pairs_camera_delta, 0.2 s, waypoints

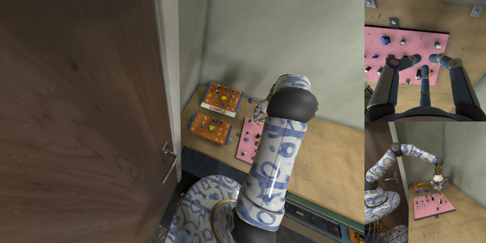R 446 -16 749, -1 60 80, 77 -50 39, 19, tips 0 -18 146, 15 9 146, -15 8 146. Base. Camera 678, 0 -59 -81

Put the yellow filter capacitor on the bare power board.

position x=+47 y=+4 z=+17 rotation rx=+0.5 ry=+2.8 rz=+2.9 grip=+3 thumb thumb_x=+0 thumb_y=-1 thumb_z=+0 index index_x=+1 index_y=+1 index_z=+1 middle middle_x=-1 middle_y=+1 middle_z=+1
